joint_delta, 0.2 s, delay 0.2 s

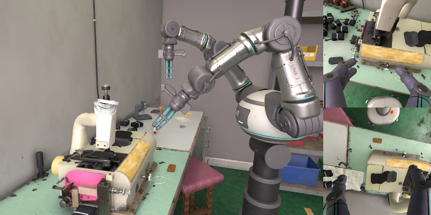R joints 145 -2 24 42 -12 -104 -72, 377 -106 393, 0 0 -100, 0 100 0, 83, tips 0 -50 96, 8 49 97, -8 49 97. L joints 164 -2 4 112 26 -10 64, 414 140 281, 66 -12 -74, -14 -99 3, 55, tips 0 32 96, 8 -34 97, -8 -34 97. Torso joints 283. Camera 425 767 466, -3 -97 -22, -100 2 2

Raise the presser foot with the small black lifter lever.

L357644637597407907455484t500491500i500509500m500509500
